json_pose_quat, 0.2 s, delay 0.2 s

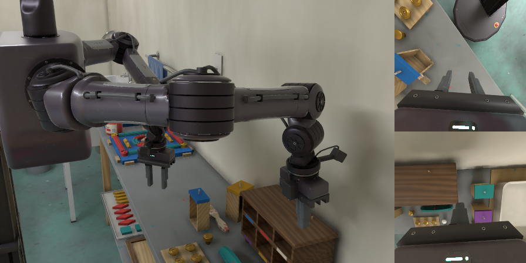R 548 -357 226, 12 0 -99, 3 -100 0, 0. L 352 137 120, 0 0 -100, -72 69 0, 40. Base. Camera 41 -984 719, 35 87 -34, 93 -37 0
{"right": {"position": [0.548, -0.357, 0.226], "rotation": [0.000, -0.998, -0.013, -0.060], "gripper": 0.000}, "left": {"position": [0.352, 0.137, 0.120], "rotation": [0.001, -0.393, 0.919, -0.001], "gripper": 0.040}, "base": [0.000, 0.000, 0.000]}

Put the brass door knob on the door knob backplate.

{"right": {"position": [0.548, -0.356, 0.227]}, "left": {"position": [0.352, 0.138, 0.120]}, "base": [-0.001, -0.037, 0.002]}
